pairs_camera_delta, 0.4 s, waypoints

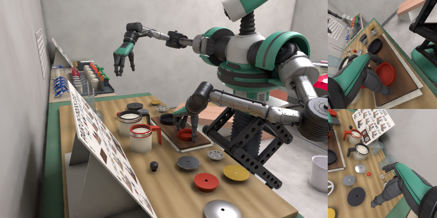R -181 -183 1141, -1 93 36, -45 32 -83, 96, tips 15 -13 123, 23 106 124, 6 106 126, -10 41 66, -21 39 59. L 90 95 919, -4 93 36, 39 34 -86, 89, tips 15 5 124, 24 -99 125, 6 -100 125, -10 -41 63, -22 -39 57. Base. Camera 466, 1 -93 -36

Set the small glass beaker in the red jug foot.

R: position x=-1 y=+2 z=-4 rotation rx=+0.2 ry=+0.2 rz=+0.3 thumb thumb_x=+0 thumb_y=+6 thumb_z=+1 index index_x=+0 index_y=-6 index_z=+1 middle middle_x=+0 middle_y=-5 middle_z=+0 ring ring_x=+0 ring_y=+0 ring_z=-1 little little_x=+0 little_y=+0 little_z=+0 | L: position x=+0 y=-5 z=-2 grip=-1 thumb thumb_x=-1 thumb_y=+0 thumb_z=+0 index index_x=+0 index_y=+0 index_z=+0 middle middle_x=+0 middle_y=+2 middle_z=+0 ring ring_x=+0 ring_y=+0 ring_z=+2 little little_x=+1 little_y=+1 little_z=+2 | base forward=+0 left=+0 turn_left=+0.0
